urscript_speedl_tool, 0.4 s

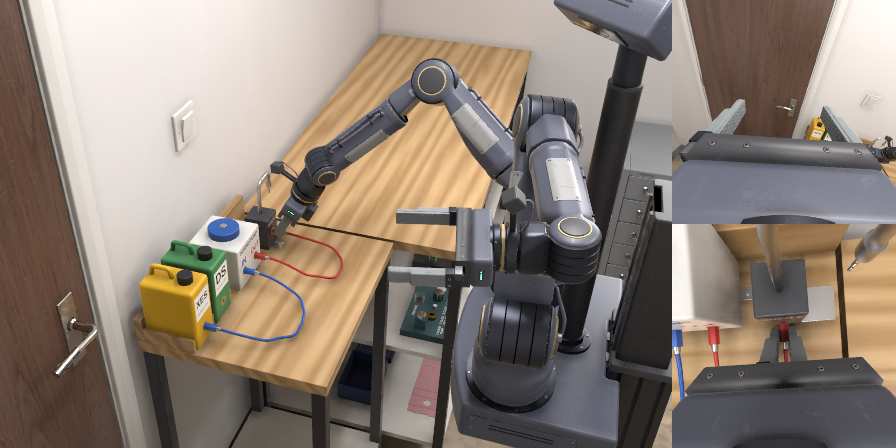R -134 1052 1522, -46 87 15, 31 0 95, 13. L 88 606 840, -99 7 15, 14 -9 99, 110. Base. Camera 1103, 0 56 83, 100 0 0

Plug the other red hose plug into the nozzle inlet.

speedl(in_tool([0.017, 0.000, 0.008, 0.00, 0.01, 0.00]), a=5) # right
rq_move(255) # right
speedl(in_tool([0.000, 0.000, -0.002, 0.00, 0.00, 0.00]), a=5) # left
rq_move(0) # left
set_base([0.000, 0.000, 0.000])
